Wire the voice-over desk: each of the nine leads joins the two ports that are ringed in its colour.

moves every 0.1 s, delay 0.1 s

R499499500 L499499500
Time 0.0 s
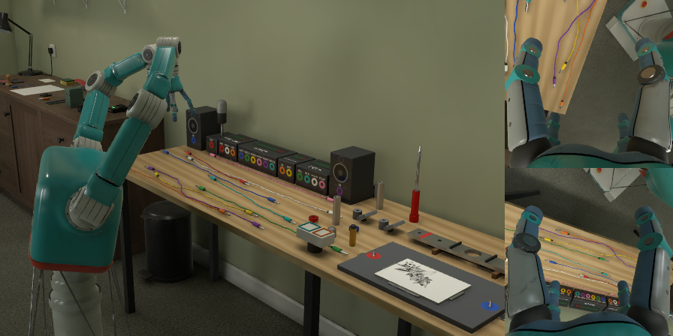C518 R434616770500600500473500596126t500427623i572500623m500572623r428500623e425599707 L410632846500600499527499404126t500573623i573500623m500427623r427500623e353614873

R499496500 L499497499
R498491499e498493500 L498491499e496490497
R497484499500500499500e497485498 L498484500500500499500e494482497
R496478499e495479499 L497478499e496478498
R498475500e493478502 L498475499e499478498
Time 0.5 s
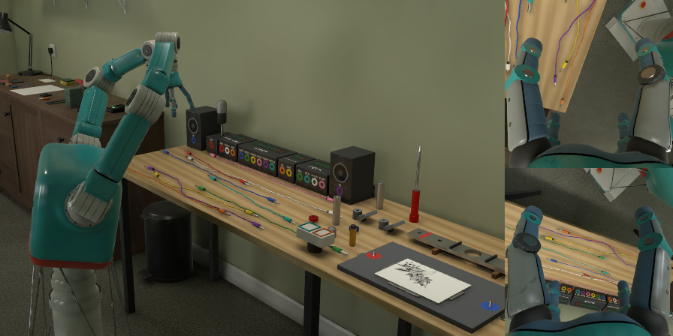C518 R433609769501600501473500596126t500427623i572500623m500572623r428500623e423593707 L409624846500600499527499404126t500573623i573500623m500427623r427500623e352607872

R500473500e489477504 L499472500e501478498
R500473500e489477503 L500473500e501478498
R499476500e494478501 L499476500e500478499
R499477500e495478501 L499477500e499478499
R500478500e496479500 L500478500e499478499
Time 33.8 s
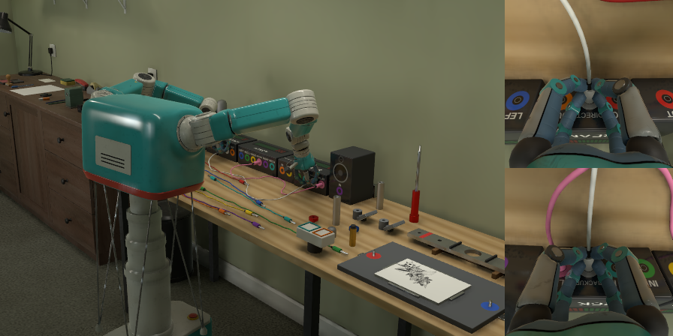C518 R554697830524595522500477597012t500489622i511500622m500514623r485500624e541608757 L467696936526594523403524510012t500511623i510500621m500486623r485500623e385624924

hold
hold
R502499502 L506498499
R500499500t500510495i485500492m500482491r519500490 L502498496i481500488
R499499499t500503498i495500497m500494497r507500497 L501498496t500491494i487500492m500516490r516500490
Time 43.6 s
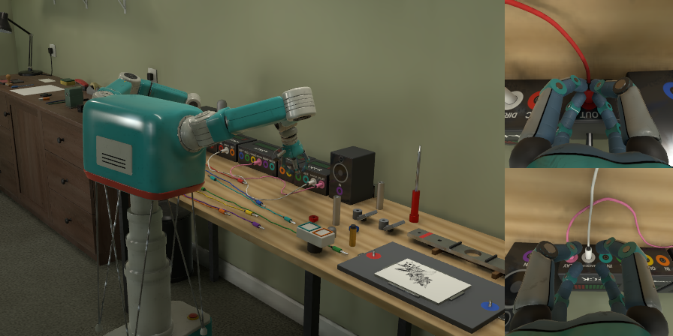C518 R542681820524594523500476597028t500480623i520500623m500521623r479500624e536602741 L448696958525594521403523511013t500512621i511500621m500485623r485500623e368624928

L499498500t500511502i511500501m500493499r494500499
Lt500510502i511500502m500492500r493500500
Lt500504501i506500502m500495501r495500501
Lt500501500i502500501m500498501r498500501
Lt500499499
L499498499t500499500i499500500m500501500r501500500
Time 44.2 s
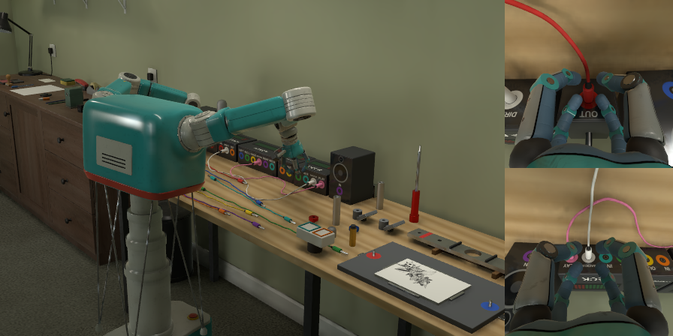C518 R542681820524594523500476597028t500480623i520500623m500521623r479500624e536602741 L448696958525594521403524511030t500522623i522500623m500478623r478500624e368624928

L498498498t500499500
L498497498
L497495497
L494486495
L494478491500501500500
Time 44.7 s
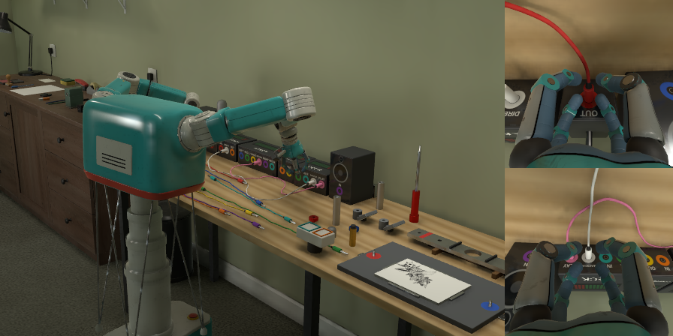C518 R542682820524594523500476597028t500480623i520500623m500521623r479500624e536602741 L446693957525594521403524511028t500521623i521500623m500479623r479500623e366622928

L501478479500509500500
L511483465500517500500
L519490454500523501500e509492498
L524495448500526501500
L525498446500528501500
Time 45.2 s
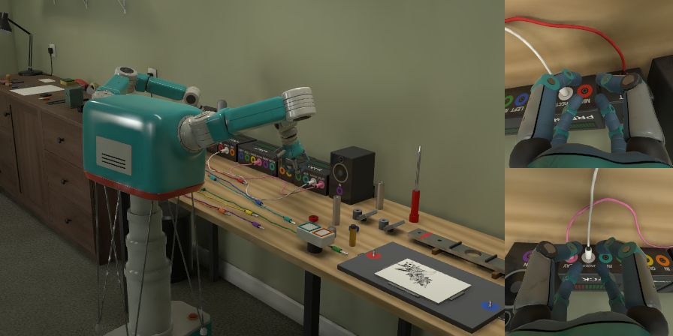C518 R542682820524594523500476597028t500480623i520500623m500521623r479500624e536603741 L454686937530595513412523541028t500521623i521500623m500479623r479500623e368618928

L526498445500528500500
L526499445500528501500
L526498446499528501500e532502493
L526499446499528501500e533501491
L526498446500527500500
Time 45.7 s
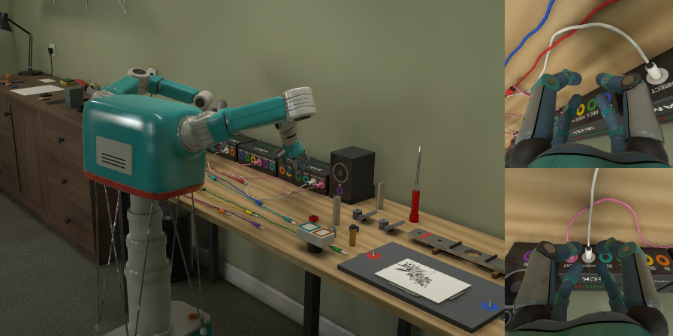C518 R542681820524594523499476597028t500480623i520500623m500521623r479500624e536602741 L469686907531595496445521580028t500521623i521500623m500479623r479500623e384619924

L526499445500527500500
L527498445500528500500
L526499446500528501500
L526500447500527501500e541508475
L525504450499526501500e539508472
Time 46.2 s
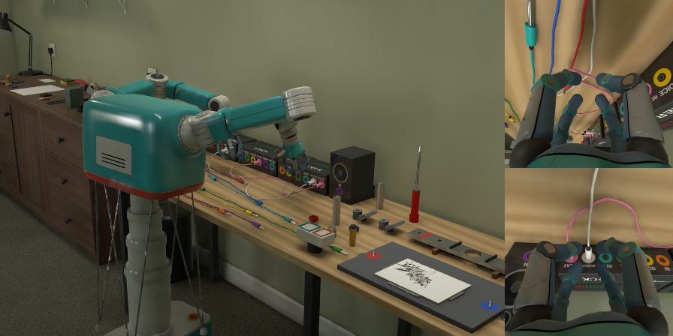C518 R542681820524594523500476597028t500480623i520500623m500521623r479500624e536602741 L483687877523596482492520598028t500521623i521500623m500479623r479500623e405623914

L522508455499525500500
L515513468500519500500
L508517482500512500500
L504510492500506500500
hold
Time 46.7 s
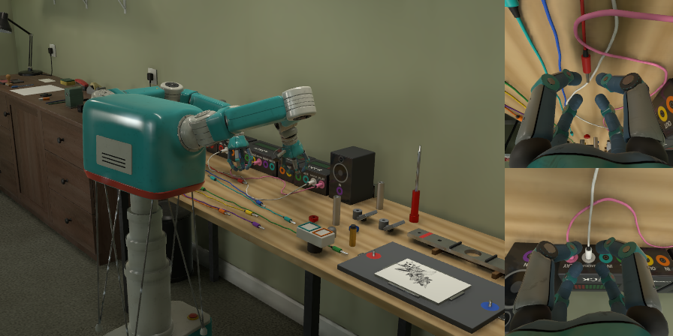C518 R542682820524594523500476597028t500480623i520500623m500521623r479500624e536602741 L491694862516596475521521595028t500521623i521500623m500479623r479500623e417630904

L499499500
hold
hold
hold
L499509497502497501500t500502500i502500500m500498500r498500500
L499519494504494502500
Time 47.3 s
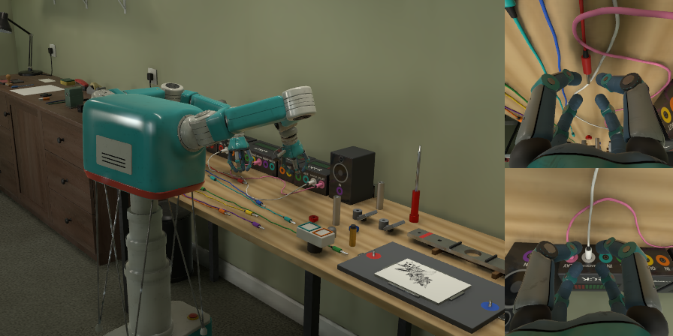C518 R542681820524594523500476597028t500480623i520500623m500521623r479500624e536602741 L491694863516596476521521596028t500521623i521500623m500479623r479500623e418630903

L499523495504495502500t500502500
L498521500
L495513506m500499500r499500500
L493504510t500496500i495500500m500504500r505500500
L495500508t500495500m500505500
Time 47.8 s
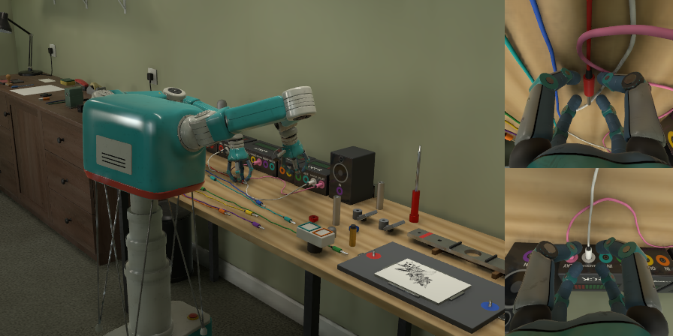C518 R542681820524594523500476597028t500480623i520500623m500521623r479500624e536602741 L489704864515597481515517597031t500522623i522500623m500477623r478500623e418635903

L498501503i495500500r506500500
L499501500t500496500i495500500m500505500r506500500
L499502500t500496501i495500500m500505500r506500500
Lt500496501i495500500m500505500r506500500
L500502499t500496500i495500500m500501499r501500499
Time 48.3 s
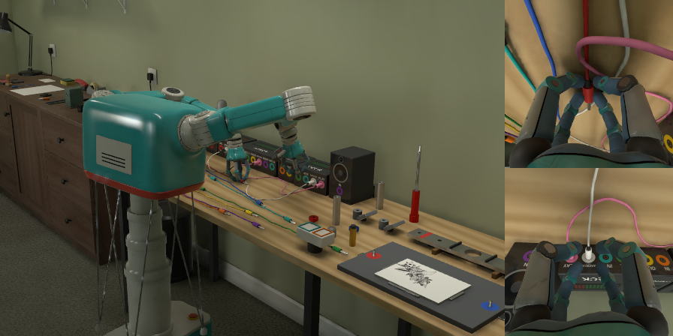C518 R542681820524594523500476597028t500480623i520500623m500521623r479500624e536602741 L488705865515597481515517597017t500514623i515500623m500483624r485500624e417635904

Lt500497500i501500500m500500499r501500499
Lt500494497i491500495m500511495r512500494
Lt500489494i483500491m500520491r520500490
Lt500485491i477500486m500525486r525500485
hold
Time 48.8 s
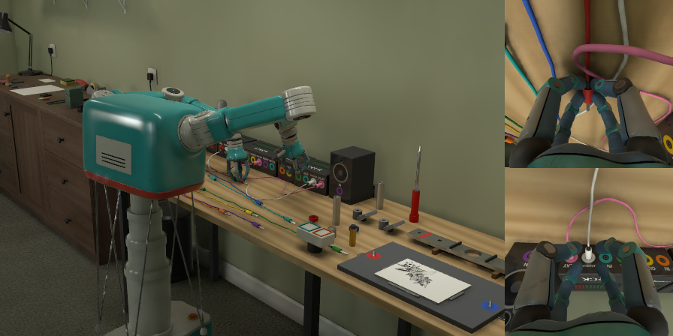C518 R542681820524594523500476597028t500480623i520500623m500521623r479500624e536602741 L489705865515597481515517597013t500511622i512500622m500484623r487500623e417635903

hold
L494498494e499495502
L489493491500499500500
L486483492500496500500t500489494i482500490m500521488r521500488
L486476498500492500500t500491495i485500492m500518490r518500490
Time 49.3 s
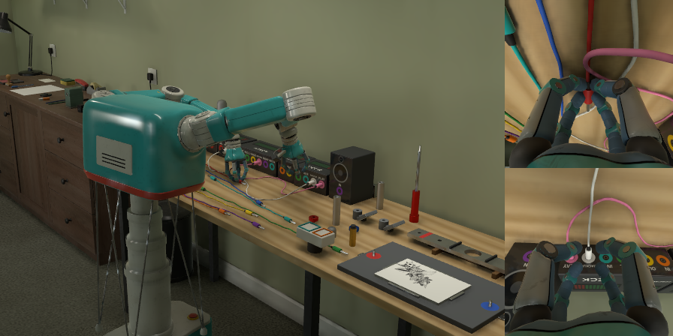C518 R542682820524594523500476597028t500480623i520500623m500521623r479500624e536602741 L486703863515597481514517598012t500510622i511500622m500485623r487500623e416631906

L485474510500485500500i486500492
L484476523500479500500
L480483535500474500500e473481521
L477491542501471500500
L474497546501470500500
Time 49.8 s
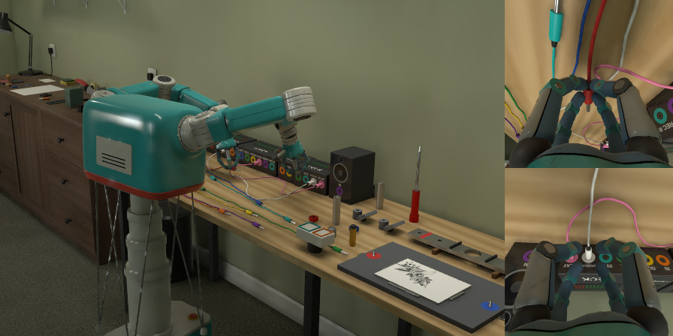C518 R542682820524594523500476597028t500480623i520500623m500521623r479500624e536602741 L476693874521597488478517596013t500511622i512500622m500485623r486500623e403621916

L473499547500469500500
L473500548500469500500
L474500548500469500500e465492514
L474499548500469500500
L474498547501469500500
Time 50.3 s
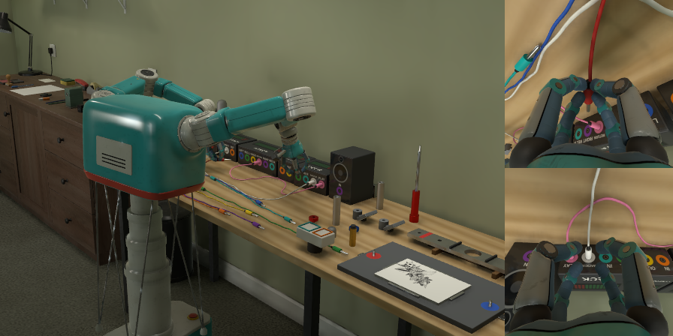C518 R542681820524594523500476597028t500480623i520500623m500521623r479500624e536602741 L461693903525597502425518563013t500511622i512500622m500485623r486500623e383618925

L474500547501469500500
L475500547500469500500
L478502546500472500500
L484504542501476500500e487500502
L495508530501484500500
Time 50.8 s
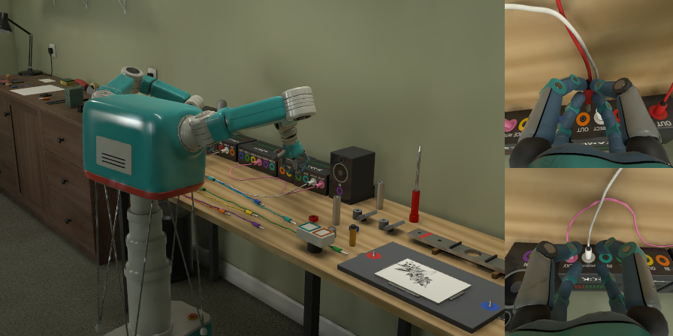C518 R542681820524594523500476597028t500480623i520500623m500521623r479500624e536602741 L449694927521597514404518520013t500511622i512500622m500485623r486500623e370618927

L505509518500493500500
L505506508
L502500502501500500500
L500498499
L499499499500500500500
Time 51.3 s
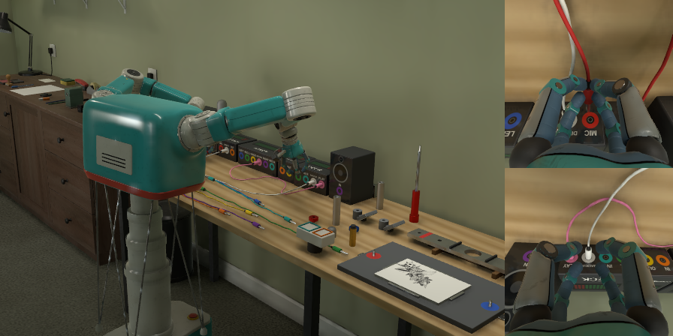C518 R542681820524594523500476597028t500480623i520500623m500521623r479500624e536602741 L449697934519597517402518509013t500511622i512500622m500485623r486500623e372620927

hold
L500498501
L506496505498499502500
L511494510497499504500
L512495512498499503500
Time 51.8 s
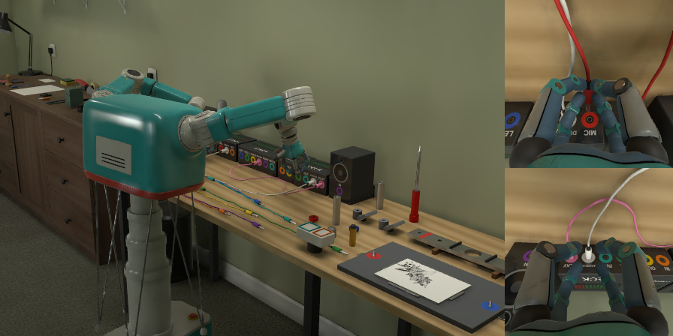C518 R542681820524594523500476597028t500480623i520500623m500521623r479500624e536602741 L452696937516598514401515508013t500511622i512500622m500485623r486500623e375621927

L510496510499499502500
L508497508
L508498507500500500500
L508499506
L508499507500500499500i484500491m500519490r519500490
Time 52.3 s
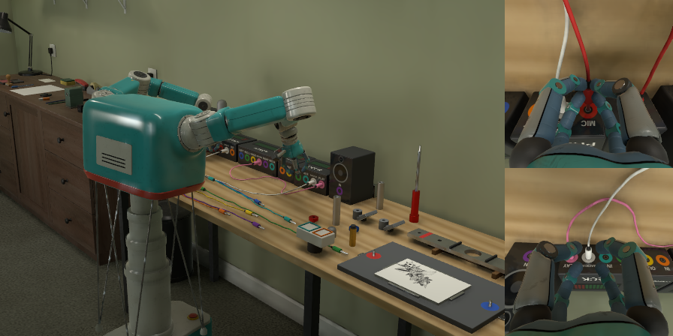C518 R542681820524594523500476597028t500480623i520500623m500521623r479500624e536602741 L456696941514598513401513507013t500511622i512500622m500485623r486500623e381622926

L509499507502500497500t500490494i483500490m500520489r520500489
L509499508505500494500t500488493i481500488m500522488r522500487
L509499508507500493500t500487492i479500486m500524486r524500485
L510498509506500492500
L511497509504500494500i479500487
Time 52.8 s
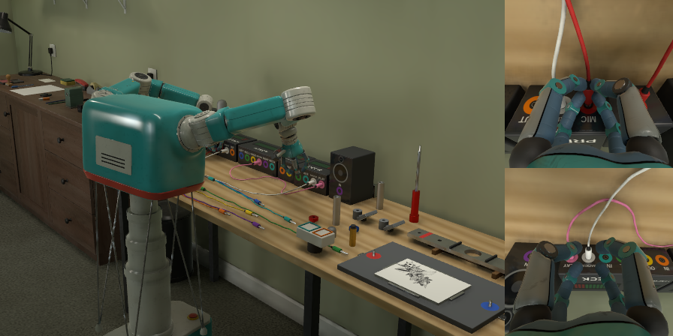C518 R542681819525594523499476597028t500480623i520500623m500521623r479500624e536602741 L460696944522596519402520508012t500510622i511500622m500485624r486500624e380623926

L506498505502500497500i480500488m500524485e502496499
Le503496499
hold
hold
R498499500500504500500 L501498502
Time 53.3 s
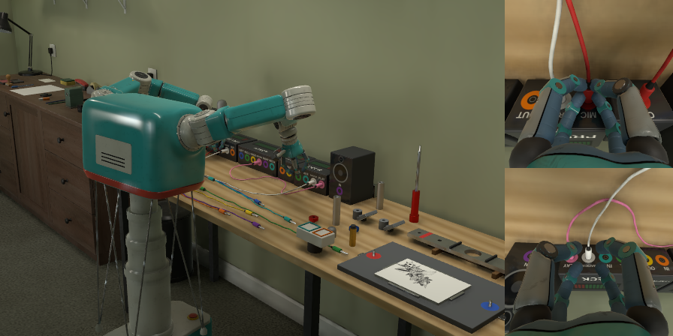C518 R542681820524594523500476597028t500480623i520500623m500521623r479500624e536601741 L460696944523595520403521508012t500510622i511500622m500485624r486500624e381622926

R494500499500508500500 L498498501t500490494i484500491m500519489r519500489
R490500497500512500500 L498498500t500497498i494500497m500507497r507500497
R487500496500516501500 Lt500501500i501500500m500499500r499500500
R484500495500519501500 L498498500t500502500i502500500m500498500r498500500
R483501495500521500500 L497498500t500503500i503500500m500496500r496500500
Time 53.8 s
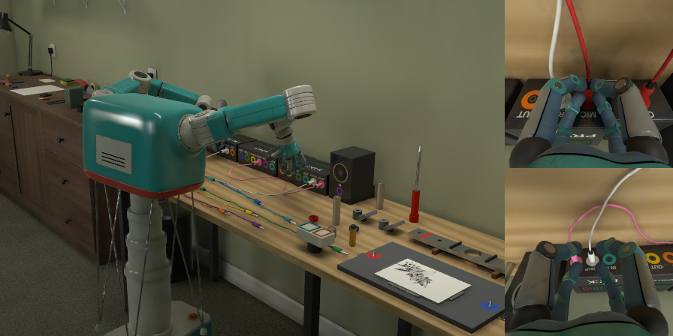C518 R537682818528594518520476595028t500480623i520500623m500521623r479500624e537601745 L460696944524595521403523509014t500512622i513500622m500484624r486500624e380622926

R483501495500522500500 L497498499t500504500i504500500m500496500r495500500
R483501495500522500500 L496496498t500507501i507500500m500495499r494500500
R482501495500522501500 L494487495t500506501i507500501m500497499
R482501494500522501500 L491478494500498500500m500499500
R483500494500522500500e500497518 L482477498500490500500i502500501
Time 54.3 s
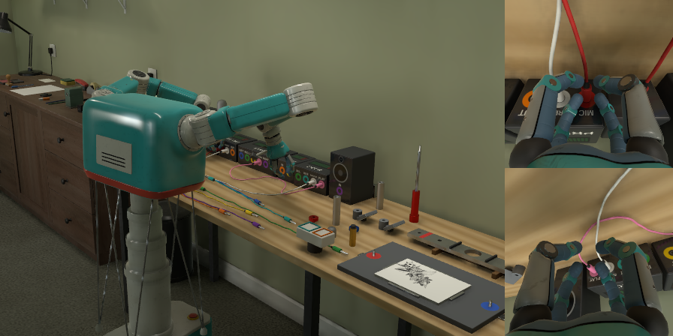C518 R528683815531595505557477579028t500480623i520500623m500521623r479500624e539601754 L458692943524595521403523508027t500519623i520500623m500479623r480500624e376619926

R483500495500522500500e499496519 L472482504500480500500t500501500m500501500
R483500496500522501500 L464490510500472500500
R483501495500523501500 L460494513500469500500r500500499
R483502494500523500500 L459497513500467501500e480491500
R483502494500522500500 L459499514500467501500
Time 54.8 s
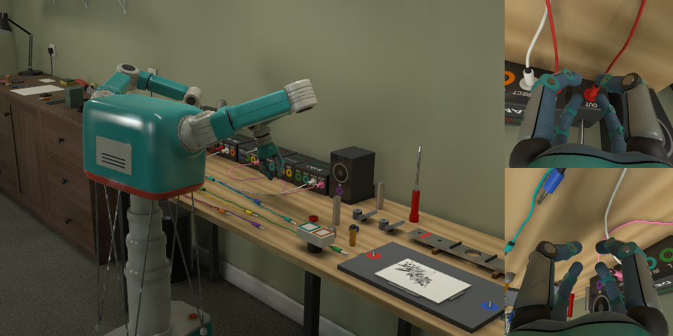C518 R519685812530595492585478549028t500480623i520500623m500521623r479500624e538601763 L440686947513595529409523465027t500520623i521500623m500479623r479500623e364613927

R483502495500522501500 L459499514500467500500
R483503495500522501500 L458499514500467500500
R484504495500522500500 L459499514499467500500
R484506494500521500500e499502514 L460500514499467500500
R485508495501520500500 L461504514500468500500
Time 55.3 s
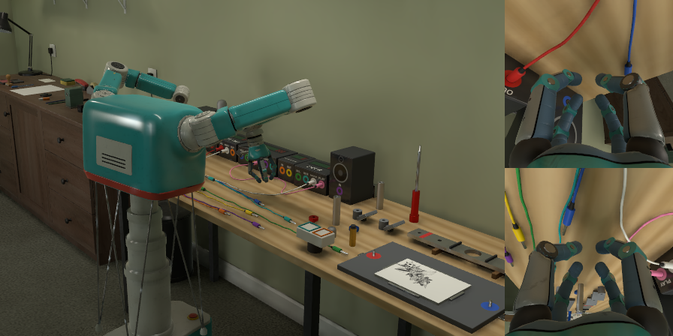C518 R510687809523595481597479510028t500480623i520500623m500521623r479500624e538602771 L418687955494596529447521418027t500520623i521500623m500479623r479500623e353612927

R487509496501517500500 L463509513500470501500
R491511496500512501500 L473514510500477501500
R494510497500507501500 L484516506500485500500
R497506499500503500500 L492510502e500501500
Le502498500
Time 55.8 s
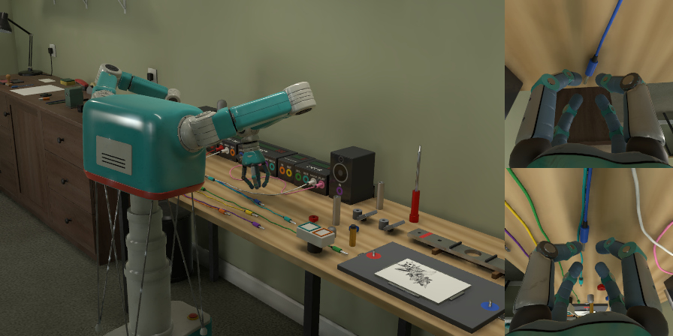C518 R505693808517596476597479487028t500480623i520500623m500521623r479500624e539606774 L403694960482596523486520403027t500520623i521500623m500479623r479500623e349615927

L500498499500500500500
hold
R499500499 L500500499500501500500
R498506497501503501500 L499503498499507499500
R496514496503505502500 L499507498498513499500
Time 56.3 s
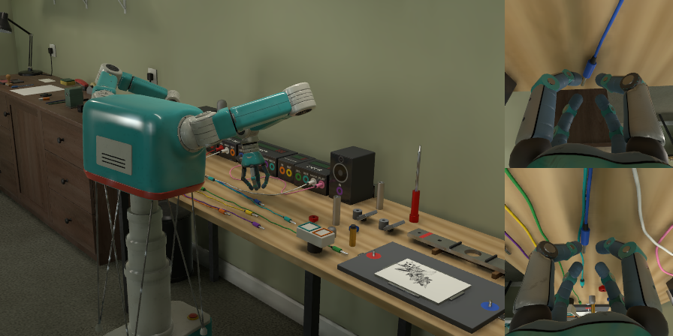C518 R505694808517596476597479487028t500480623i520500623m500521623r479500624e539607775 L403694960483596523484520403027t500520623i521500623m500479623r479500623e349615927

R496519496503505502500 L498513497497518499500
R497520497503505501500 L498517496497521498500
R498517498502503501500 L498518497498515498500
R499513498t500504500i496500500m500496500r505500499 L499516499499507499500t500497501i495500500m500505500r503500501
R500508499t500505500i495500500m500495500r506500499 L500510499t500496501r504500501
